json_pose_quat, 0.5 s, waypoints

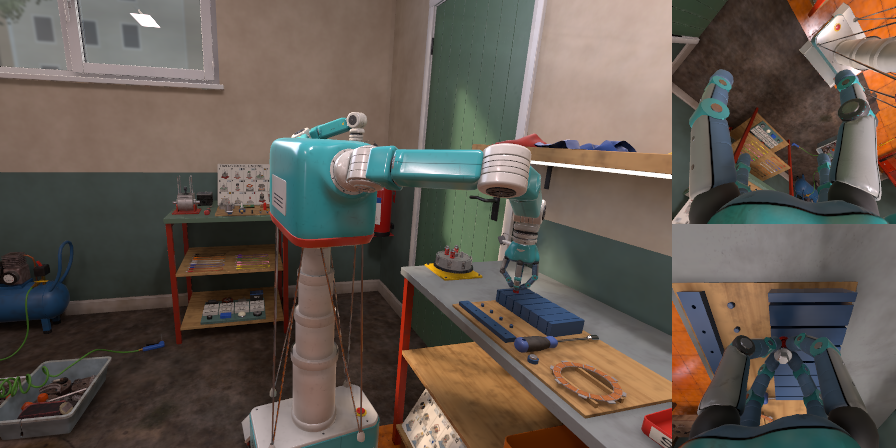R 463 -411 84, 0 0 -100, 60 -80 0, 12, tips 0 -13 122, 12 0 123, 0 12 122, -13 0 122. L 299 363 330, 0 0 -100, 0 -100 0, 126, tips 0 73 123, 73 0 123, 0 -73 123, -73 0 123. Base. Camera -366 -1096 482, 36 90 -24, 93 -36 3
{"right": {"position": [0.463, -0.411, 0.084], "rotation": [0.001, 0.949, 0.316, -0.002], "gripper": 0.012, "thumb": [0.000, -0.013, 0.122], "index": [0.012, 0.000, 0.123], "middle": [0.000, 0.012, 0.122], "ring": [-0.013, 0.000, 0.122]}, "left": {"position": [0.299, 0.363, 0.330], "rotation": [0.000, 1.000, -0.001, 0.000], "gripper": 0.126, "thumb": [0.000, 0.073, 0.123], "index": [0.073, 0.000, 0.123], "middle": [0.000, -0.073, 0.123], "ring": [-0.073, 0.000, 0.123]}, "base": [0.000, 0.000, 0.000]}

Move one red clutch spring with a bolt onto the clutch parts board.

{"right": {"position": [0.463, -0.414, 0.068], "gripper": 0.000, "thumb": [0.000, -0.008, 0.120], "index": [0.007, -0.001, 0.120], "middle": [-0.001, 0.006, 0.119], "ring": [-0.006, -0.001, 0.120]}}
